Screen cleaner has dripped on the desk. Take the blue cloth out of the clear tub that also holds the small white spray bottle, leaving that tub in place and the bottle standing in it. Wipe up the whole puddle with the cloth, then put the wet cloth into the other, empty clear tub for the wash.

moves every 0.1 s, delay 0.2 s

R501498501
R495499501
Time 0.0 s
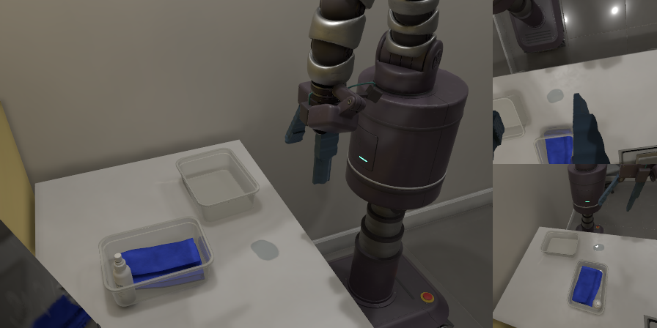C535 R536642438500600500537500407116e564523472

R487502500499500501493
R477506499499500502500
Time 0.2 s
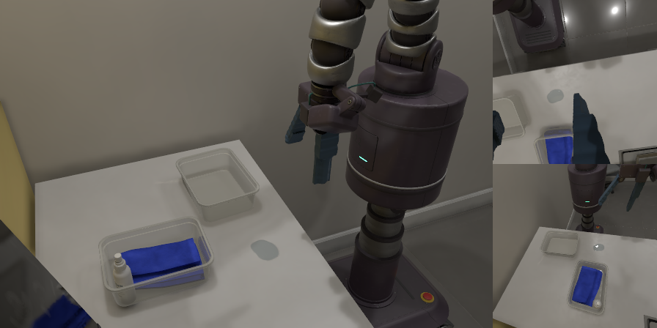C535 R535642438499600500537500407116e563524472

R468509499499501503488
R461511499498501504500
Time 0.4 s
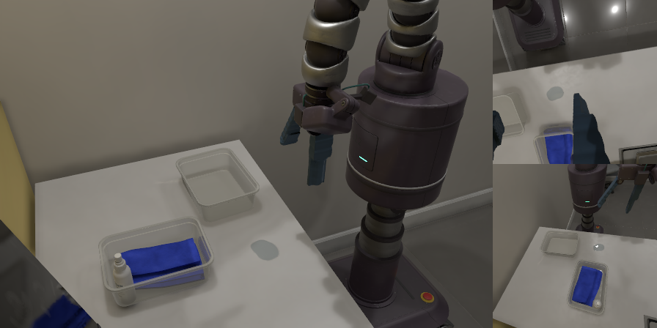C535 R530644437498600499537500407109e560525472

R456511498498500505495
R453511497498500506500
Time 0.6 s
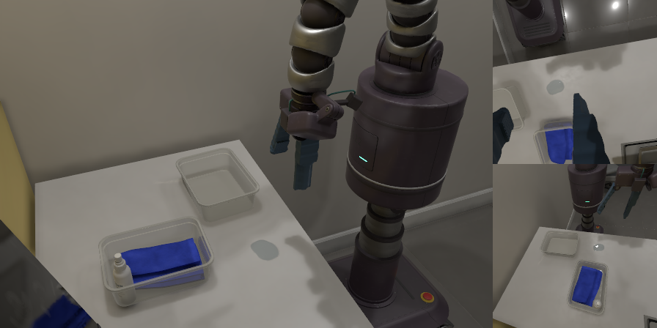C535 R521647437496600498536500407104e554528471

R453513498498501506494
R453513498497501506500
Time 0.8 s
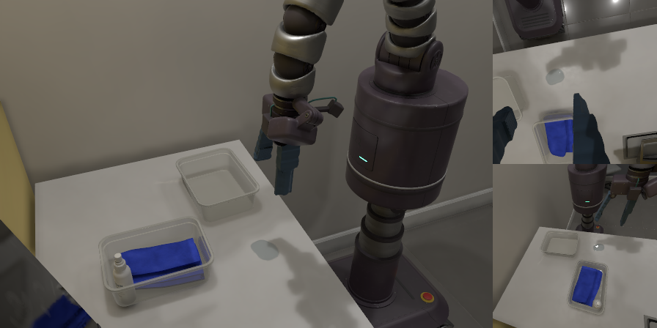C535 R511649436493600497536500407099e548532470

R453511497497501506495
R454513498498501505500
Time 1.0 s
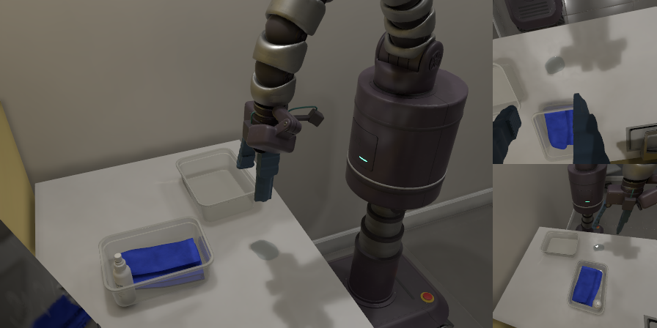C535 R500652435490599496536500407093e541536469

R453512498498500506495
R453513498497500506500
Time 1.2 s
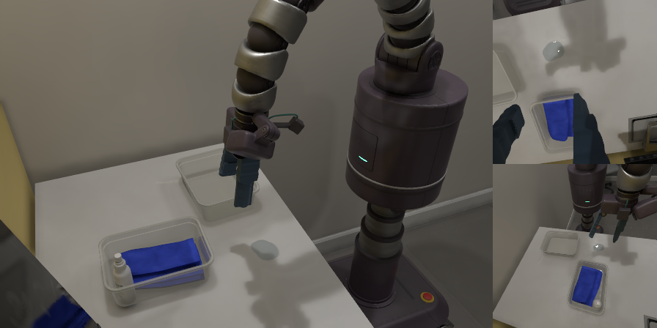C535 R490656434487599495535500406088e535541469

R453513498497501506495
R454514497498501506500
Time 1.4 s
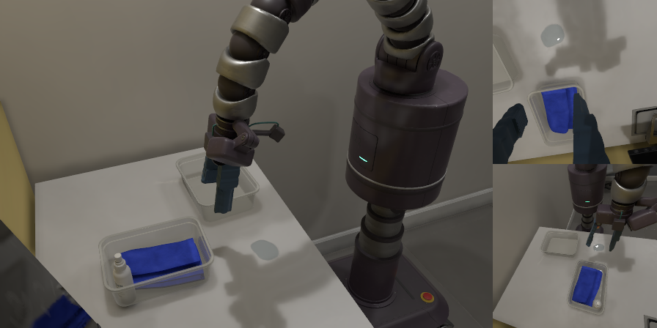C535 R479659433484598494535500406083e529546469

R456519497498501505500
R461522497498501505500
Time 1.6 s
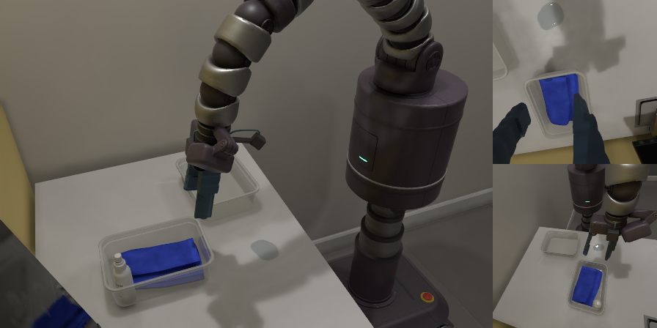C535 R469662432481598493534500406078e523552469

R471525498498500504500
R482523498
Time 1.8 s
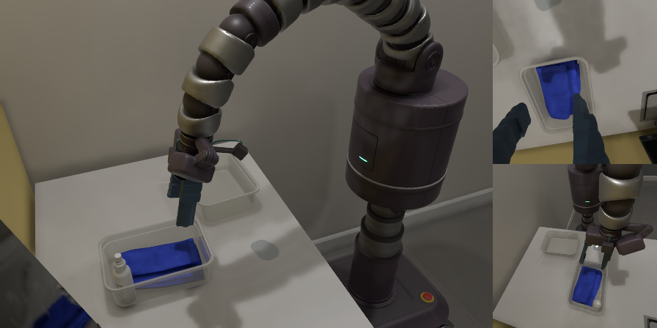C535 R460667431478597492534500406078e517559468

R491516498499500503497
R497508499
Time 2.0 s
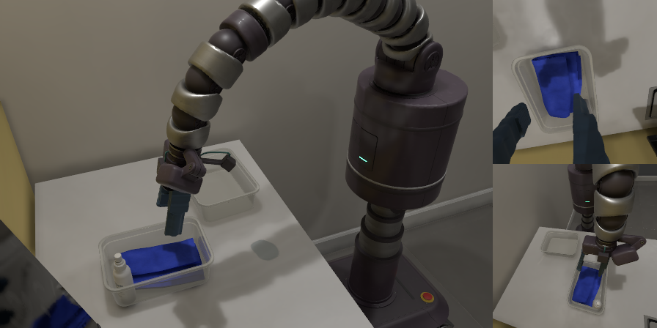C535 R456673430478597492534500406078e513565468

R501503501
hold
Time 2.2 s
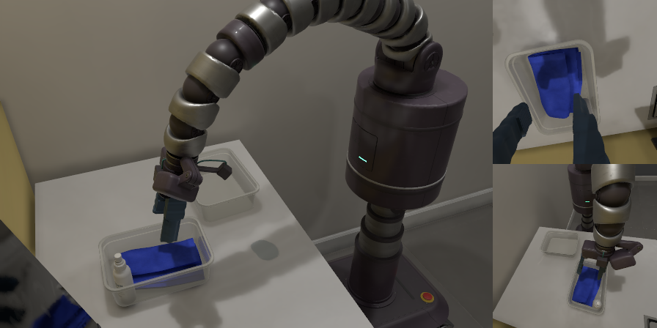C535 R455676430476597491534500406075e513567467

R500498501499500500500
R500498500
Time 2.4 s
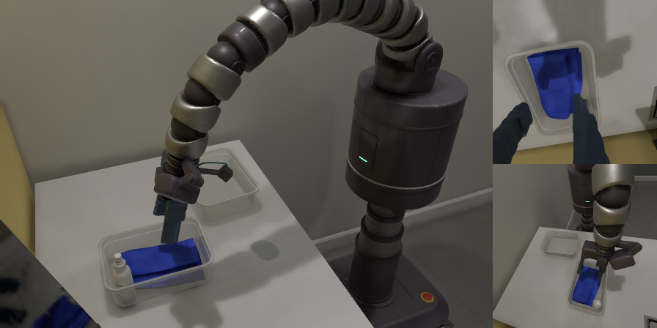C535 R455676430476597491534500406075e513567467

hold
hold
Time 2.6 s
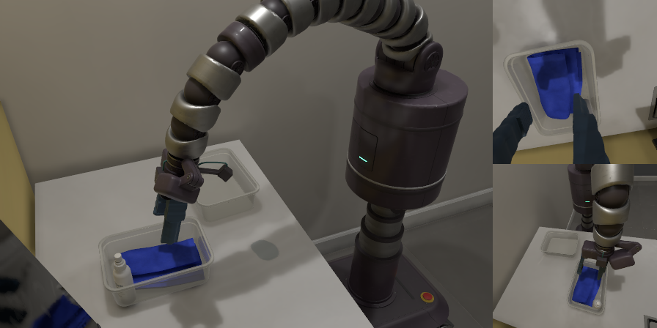C535 R455676430476597491534499406075e513567468

hold
hold
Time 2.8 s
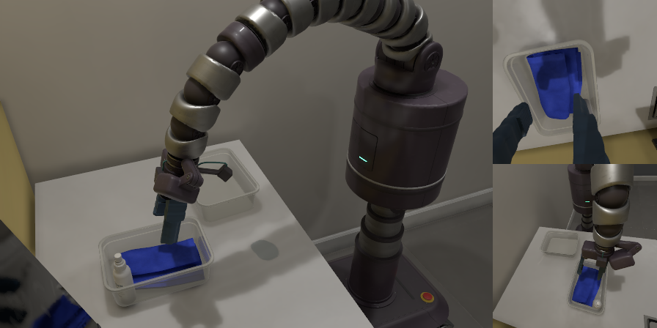C535 R455676430476597491534499406075e513567468

hold
R501497502
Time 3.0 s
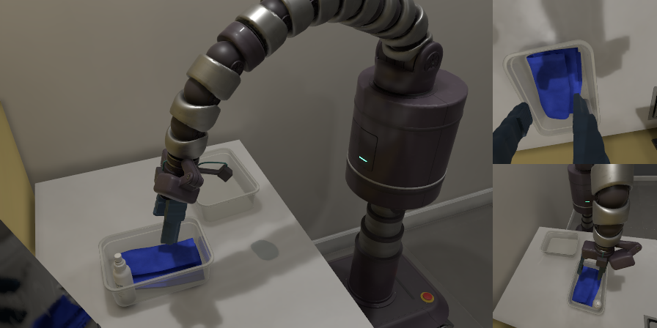C535 R455676430476597491534499406075e513567468

hold
R501497501
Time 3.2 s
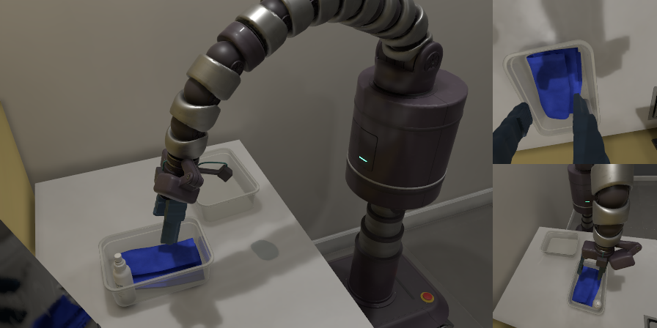C535 R455676430476597490534499406075e513567468

hold
hold
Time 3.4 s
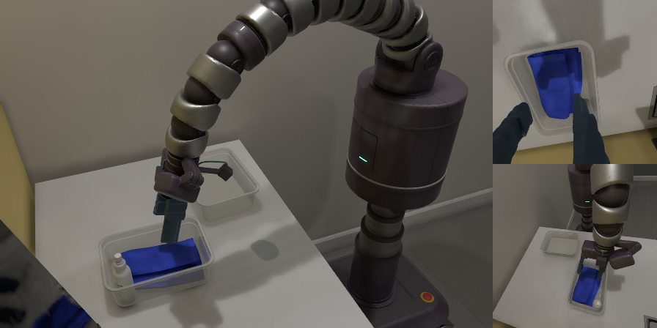C535 R455676430476597490534499406075e513567468

R500500501
R498507501
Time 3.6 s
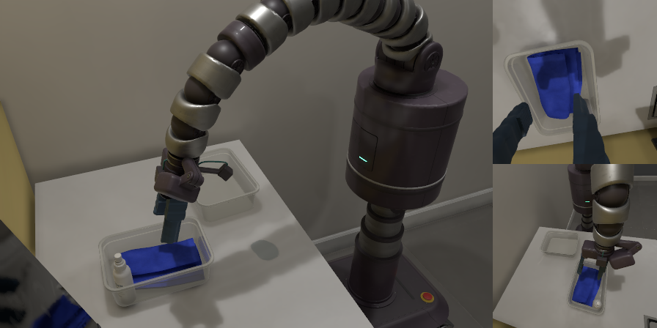C535 R455676430476597490534499406075e513567468

R496516500
R493528500
